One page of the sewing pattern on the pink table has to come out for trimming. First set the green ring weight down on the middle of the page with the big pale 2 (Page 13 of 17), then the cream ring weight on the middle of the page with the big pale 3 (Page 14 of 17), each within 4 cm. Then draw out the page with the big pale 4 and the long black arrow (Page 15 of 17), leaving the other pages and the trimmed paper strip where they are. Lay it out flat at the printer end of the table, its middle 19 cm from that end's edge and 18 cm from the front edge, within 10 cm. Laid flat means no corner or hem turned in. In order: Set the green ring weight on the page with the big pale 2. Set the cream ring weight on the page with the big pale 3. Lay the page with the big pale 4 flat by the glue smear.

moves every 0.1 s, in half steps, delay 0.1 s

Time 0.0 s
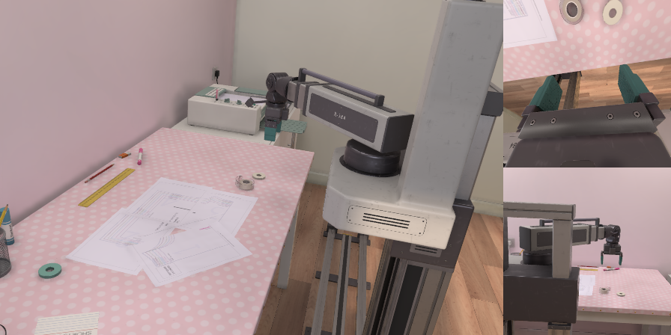C523 R528627618500600500524500597094e540578596

hold
R500504500
R500512500e500512500
R500526500e500526500
R500538500e500538500
R500552500e500546500
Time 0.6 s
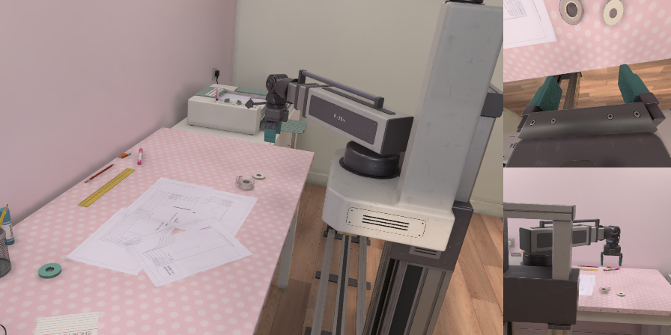C523 R528630618500600500524500597094e540583596

R500560500e500548500
R500562500e500550500
R500562500e500550500
R500564500e500550500
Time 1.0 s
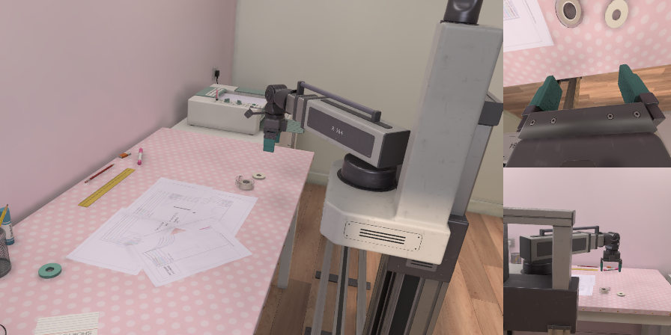C523 R528640618500600500524500597094e540592596

R500564500e500550500
R500562500e500550500
R500564500e500550500
R500564500e500550500
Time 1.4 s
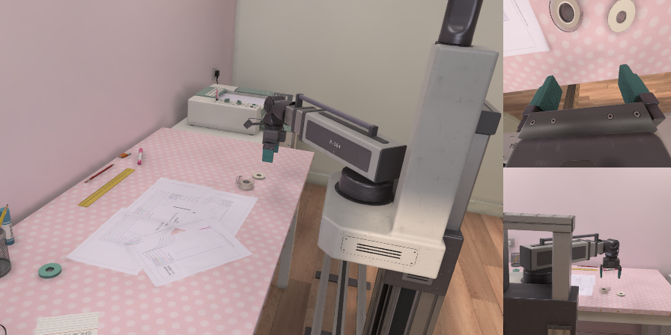C523 R528650618500600500524500597094e540602596

R500564500e500550500
R500562500e500550500
R500564500e500550500
R500562500e500550500
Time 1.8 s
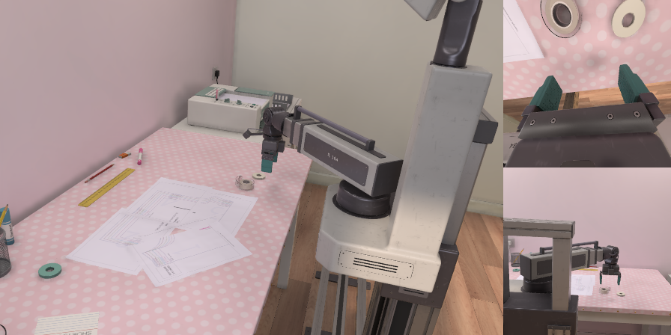C523 R528660618500600500524500597094e540612596

R500556500e500550500
R500548500e500548500
R500532500e500532500
hold
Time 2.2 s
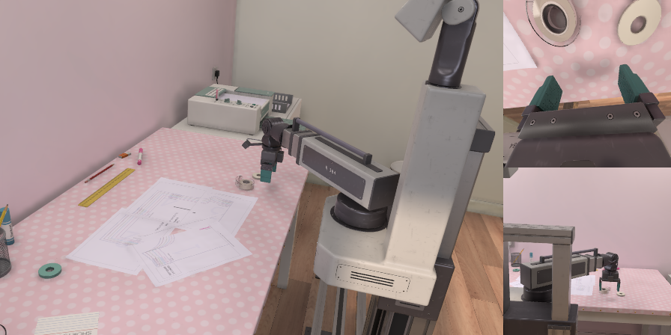C523 R528669618500600500524500597094e540621596

hold
hold
hold
R496500498500500500484
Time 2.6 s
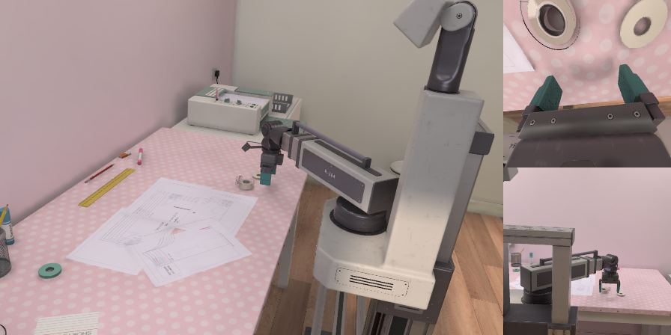C523 R528670618500600500524500597094e540621596

R486500488
R471500471
R448500447
R428500429500498500500
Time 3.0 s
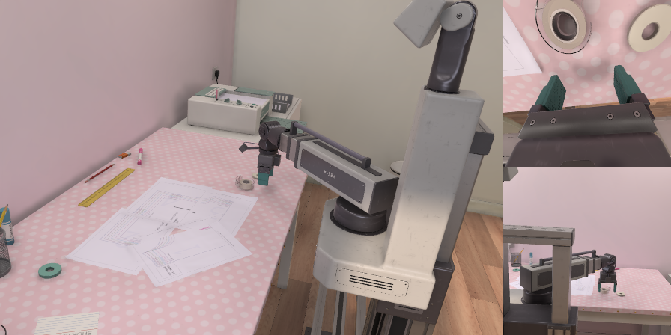C523 R523670613500600500524500597078e536621592

R416500417
R411500413
R413500412
R411500413498498501500
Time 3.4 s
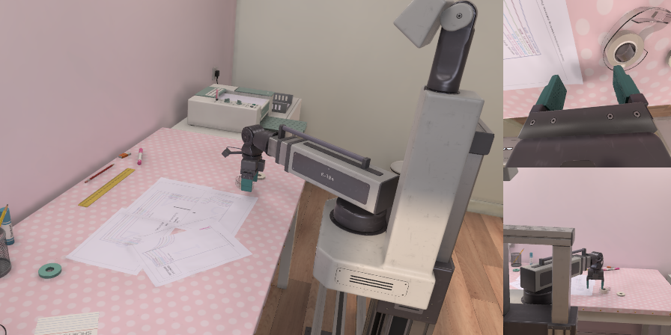C523 R506670596501600501523499597078e523621578

R410500411
R410500411
R410500411
R410500411498498501500
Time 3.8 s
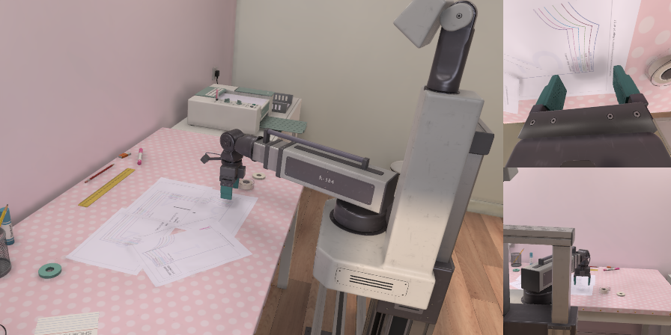C523 R489670580501600500522499597078e510621566

R408500411
R408500411
R410500411499498503500
R411500413
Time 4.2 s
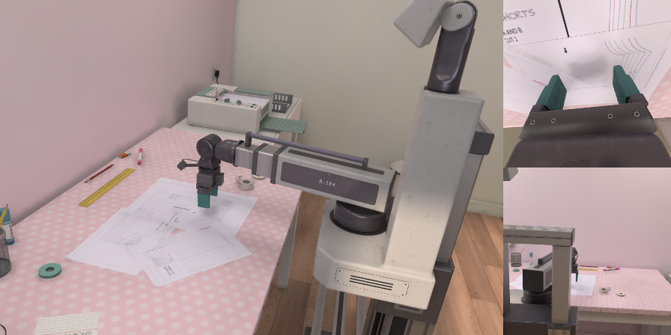C523 R472670562501600500521499598078e495621553

R410500411
R409500412
R408500411498498501500
R409500412
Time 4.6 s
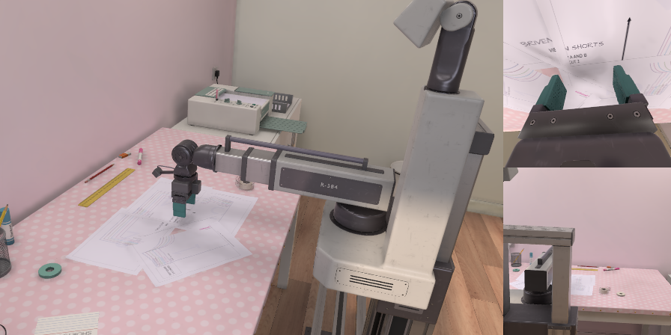C523 R455670545500600501520499598078e479621540

R408500411
R410500411500498500500
R410500411
R409500412
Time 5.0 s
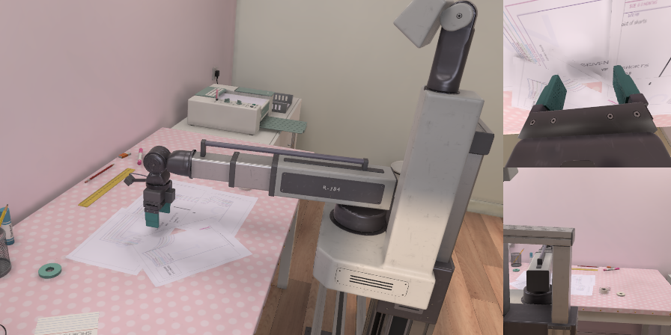C523 R437670528500600501519499598078e462621526

R409500412498498501500
R408500411
R410500411
R411500413
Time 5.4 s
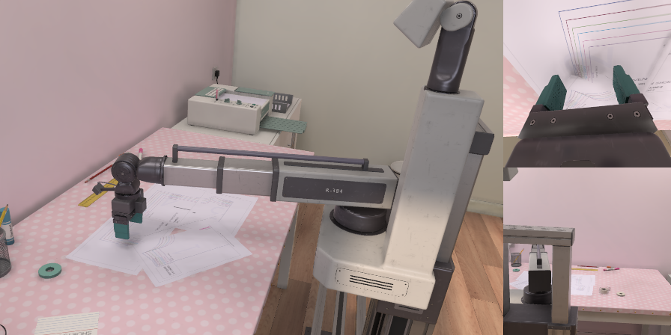C523 R420670511500600501518499598078e445621512

R410500414498498501500
R409500412
R410500411
R410500411
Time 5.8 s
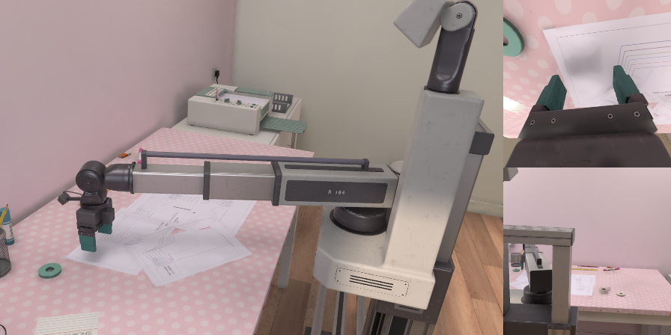C523 R403670494500600500517500598078e427621497

R412500415500498500500
R417500419
R435500437
R454500453
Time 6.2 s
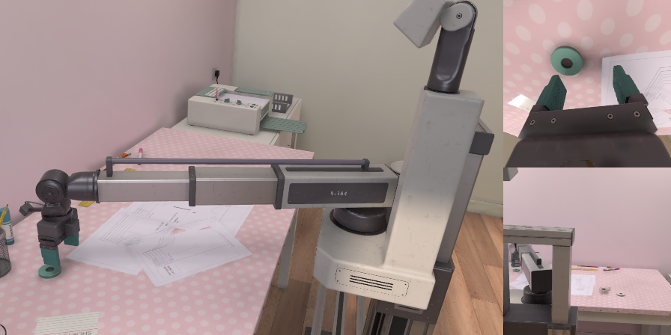C523 R387670479501600500517499599078e411621483

R477500477
R492500491
R500500500
hold
hold
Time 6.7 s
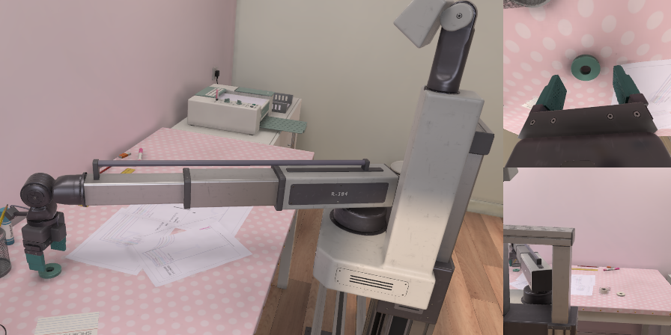C523 R384670476500600500517500599078e408621480

R500506500
R500518500e500518500
R500536500e500534500
R500544500e500544500
R500542500e500542500
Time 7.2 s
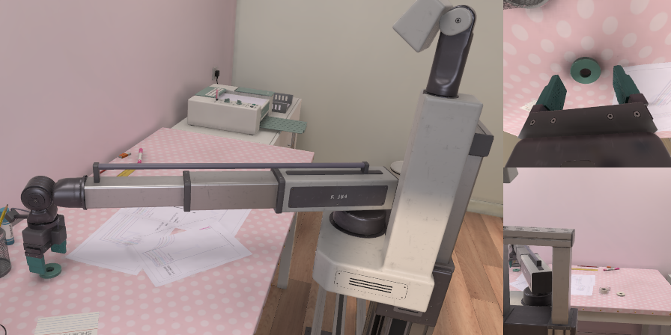C523 R384674476500600500517500599078e408627480

R500528500e500528500
hold
R500500500
hold
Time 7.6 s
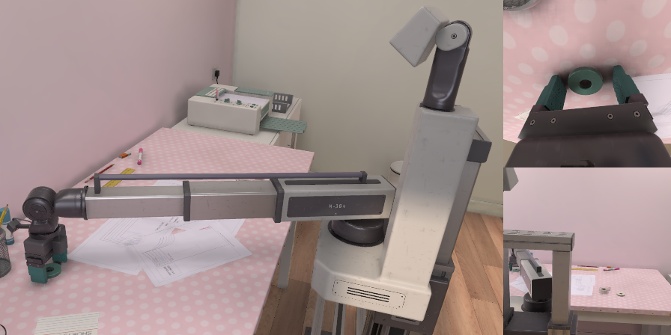C523 R384679476500600500517500599078e408630480

hold
hold
R500500500500500500466
hold
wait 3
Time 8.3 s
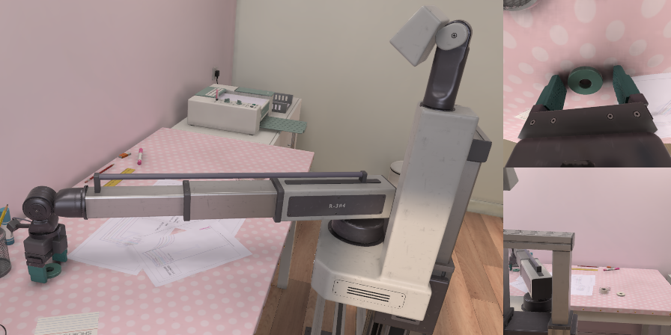C523 R384679476500600500517500599073e408630480

hold
hold
hold
hold
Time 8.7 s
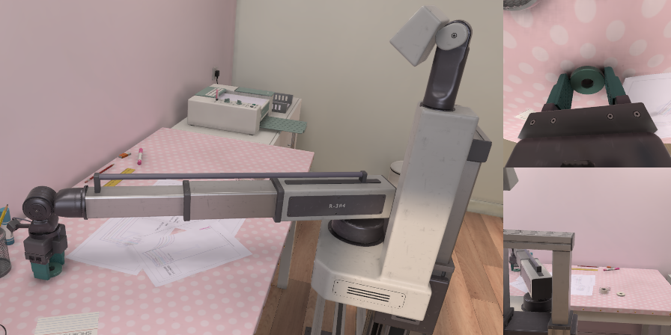C523 R384679476500600500517500599052e408630480

hold
R500498500
R500488500e500488500
R500472500e500472500
R500458500e500458500
R500454500e500456500
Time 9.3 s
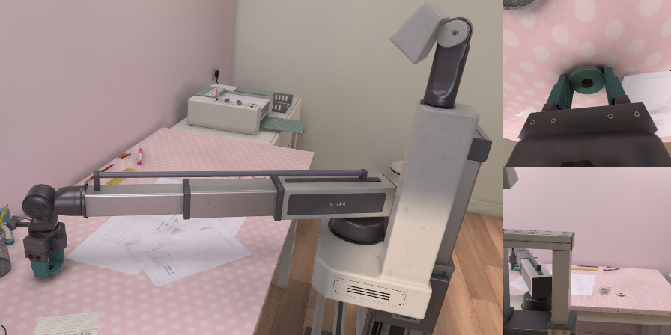C523 R384676476500600500517500599052e408626480

R500464500e500466500
hold
hold
hold
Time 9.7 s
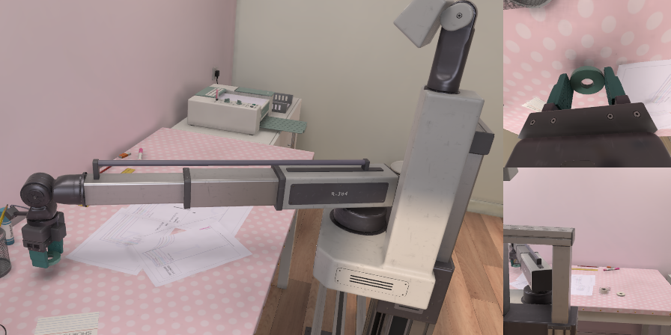C523 R384670476500600500517500599052e408621480

R513500513
R527500533
R549500559
R564500581
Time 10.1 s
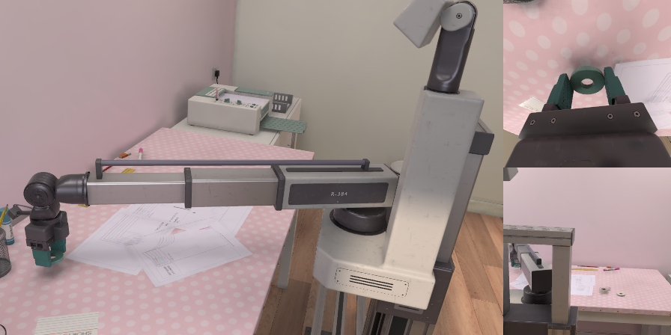C523 R387670479500600500517500599052e413621485

R577500594
R579500598
R579500598
R576500597
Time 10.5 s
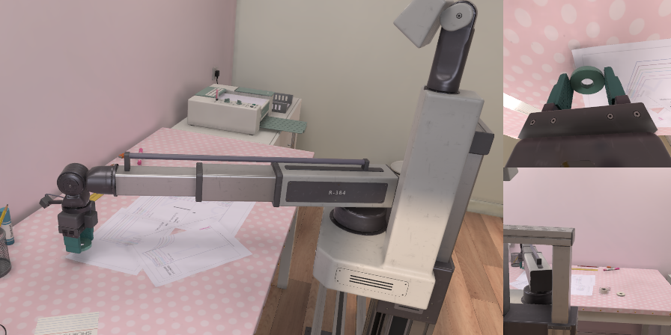C523 R401670497500600500517500599052e428621502

R575500595
R573500592
R559500572
R542500552
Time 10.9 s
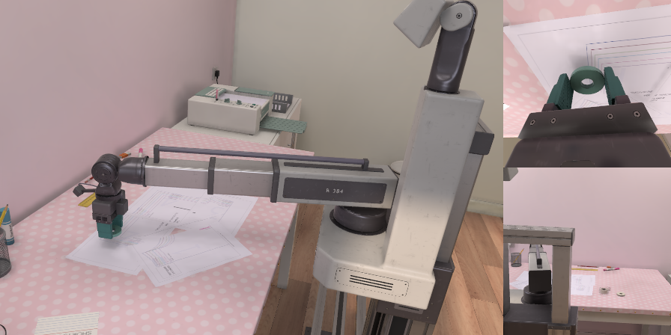C523 R416670515500600500517500599052e442621517

R521500527
hold
hold
hold
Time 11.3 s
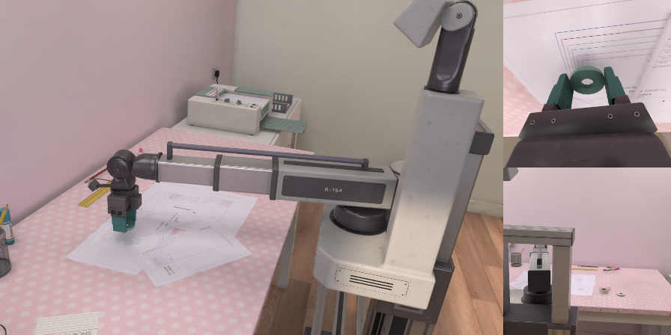C523 R420670520500600500517500599052e445621520

hold
R500504500
R500518500e502520499
R500534500e502536499
R500544500e502546499
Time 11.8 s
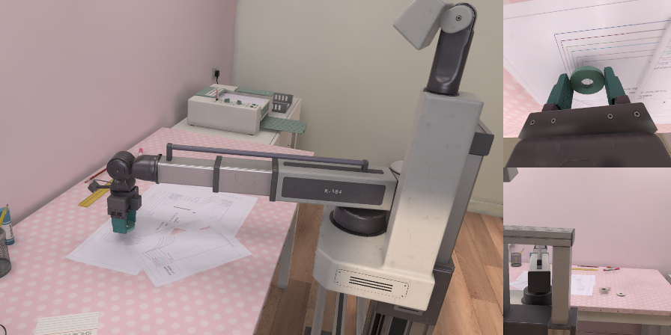C523 R420673520500600500517500599052e445624520

R500540500e502542499
R500526500e502526499
hold
hold
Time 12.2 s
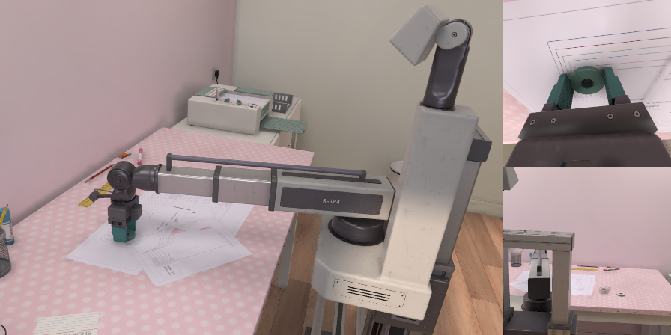C523 R420679520500600500517500599052e444630520

R500498500
hold
hold
R500502500500500500514
hold
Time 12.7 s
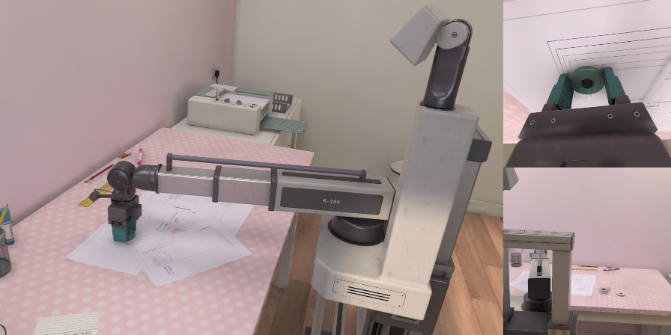C523 R420679520500600500517500599052e445630520

hold
hold
hold
hold
